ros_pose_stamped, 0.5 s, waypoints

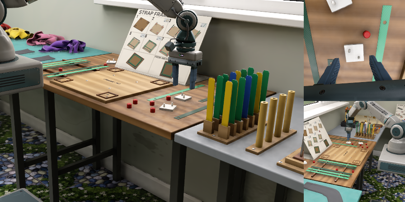R 562 -399 56, 0 -1 -100, -11 99 -1, 60. Base. Camera -492 -1229 422, 70 65 -31, 69 -72 3
pose: {position: {x: 0.5619, y: -0.3986, z: 0.0563}, orientation: {x: -0.054, y: 0.999, z: -0.003, w: 0.002}}
gripper: {position: 0.0597}
base: {forward: 0.0000, left: 0.0000, turn_left: 0.000}

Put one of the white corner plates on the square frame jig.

pose: {position: {x: 0.5616, y: -0.3986, z: 0.0167}, orientation: {x: -0.054, y: 0.999, z: 0.001, w: -0.001}}
